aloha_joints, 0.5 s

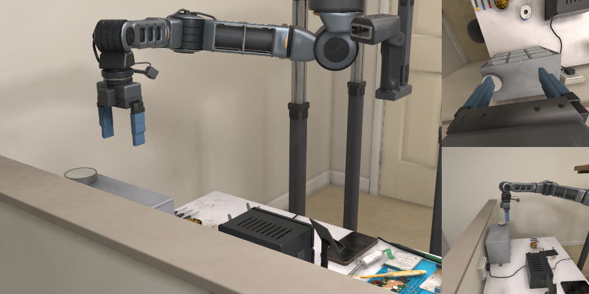R joints 57 96 -85 81 96 -96 24, 897 -202 334, -1 1 -100, 0 100 1, 94. Torso joints 347. Camera 1743 803 719, -73 -61 -31, -64 77 -2
[0.990, 1.674, -1.491, 1.408, 1.667, -1.670, 0.426, 1.00, 0.347]

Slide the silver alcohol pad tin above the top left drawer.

[0.907, 1.618, -1.556, 1.046, 1.604, -1.608, 0.141, 1.00, 0.344]
